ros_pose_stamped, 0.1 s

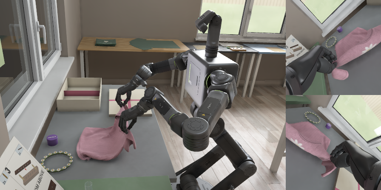R 444 -107 167, 6 0 -100, 100 7 6, 0, tips 16 47 121, 20 60 126, 4 57 124, -12 53 122, -28 55 109. L 444 155 167, 6 -1 -100, -100 7 -6, 0, tips 16 -43 122, 23 -57 125, 4 -56 125, -13 -51 122, -27 -52 110. Base. Camera 555 1173 812, -16 -90 -41, -99 15 5
right_pose: {position: {x: 0.4444, y: -0.1068, z: 0.1673}, orientation: {x: 0.683, y: 0.729, z: 0.023, w: 0.021}}
right_gripper: {position: 0.0000}
right_thumb: {thumb_x: 0.0162, thumb_y: 0.0472, thumb_z: 0.1213}
right_index: {index_x: 0.0204, index_y: 0.0598, index_z: 0.1255}
right_middle: {middle_x: 0.0036, middle_y: 0.0571, middle_z: 0.1242}
right_ring: {ring_x: -0.0121, ring_y: 0.0531, ring_z: 0.1216}
right_little: {little_x: -0.0276, little_y: 0.0554, little_z: 0.1092}
left_pose: {position: {x: 0.4438, y: 0.1548, z: 0.1667}, orientation: {x: -0.680, y: 0.732, z: -0.023, w: 0.019}}
left_gripper: {position: 0.0000}
left_thumb: {thumb_x: 0.0165, thumb_y: -0.0431, thumb_z: 0.1222}
left_index: {index_x: 0.0229, index_y: -0.0569, index_z: 0.1254}
left_middle: {middle_x: 0.0045, middle_y: -0.0558, middle_z: 0.1250}
left_ring: {ring_x: -0.0125, ring_y: -0.0506, ring_z: 0.1218}
left_little: {little_x: -0.0272, little_y: -0.0521, little_z: 0.1095}
base: {forward: 0.0000, left: 0.0000, turn_left: 0.000}

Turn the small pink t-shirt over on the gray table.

right_pose: {position: {x: 0.4362, y: -0.1066, z: 0.1624}, orientation: {x: 0.637, y: 0.769, z: 0.034, w: 0.020}}
right_thumb: {thumb_x: 0.0184, thumb_y: 0.0667, thumb_z: 0.1112}
right_index: {index_x: 0.0205, index_y: 0.0442, index_z: 0.1192}
right_middle: {middle_x: 0.0041, middle_y: 0.0512, middle_z: 0.1216}
right_ring: {ring_x: -0.0121, ring_y: 0.0535, ring_z: 0.1217}
right_little: {little_x: -0.0276, little_y: 0.0554, little_z: 0.1093}
left_pose: {position: {x: 0.4364, y: 0.1555, z: 0.1617}, orientation: {x: -0.634, y: 0.772, z: -0.036, w: 0.021}}
left_gripper: {position: 0.0005}
left_thumb: {thumb_x: 0.0185, thumb_y: -0.0648, thumb_z: 0.1115}
left_index: {index_x: 0.0200, index_y: -0.0411, index_z: 0.1187}
left_middle: {middle_x: 0.0047, middle_y: -0.0484, middle_z: 0.1213}
left_ring: {ring_x: -0.0125, ring_y: -0.0509, ring_z: 0.1218}
left_little: {little_x: -0.0271, little_y: -0.0521, little_z: 0.1095}
base: {forward: 0.0001, left: 0.0000, turn_left: 0.000}
